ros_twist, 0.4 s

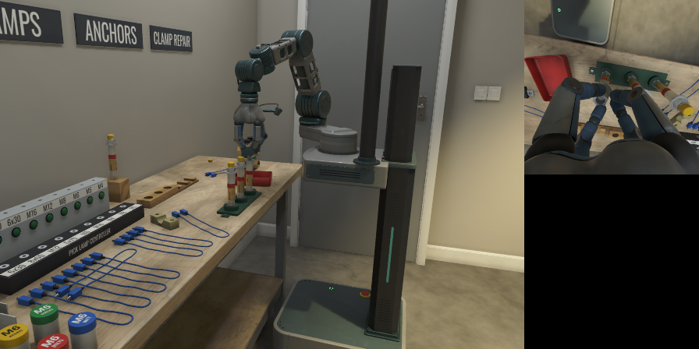R 320 281 169, 0 0 -100, 56 83 0, 16, tips 0 -26 156, 9 0 158, 0 9 158, -27 0 156. Base. Camera -162 1585 452, 30 -92 -26, -95 -32 1

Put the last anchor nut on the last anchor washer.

twist: {linear: {x: 0.001, y: 0.002, z: -0.022}, angular: {x: 0.00, y: 0.00, z: 0.00}}
gripper: {position: 0.004}
thumb: {thumb_x: 0.000, thumb_y: -0.020, thumb_z: 0.008}
index: {index_x: 0.047, index_y: 0.000, index_z: 0.026}
middle: {middle_x: 0.000, middle_y: 0.047, middle_z: 0.026}
ring: {ring_x: -0.035, ring_y: 0.000, ring_z: 0.015}
cmd_vel: {linear: {x: 0.000, y: 0.000}, angular: {z: 0.000}}
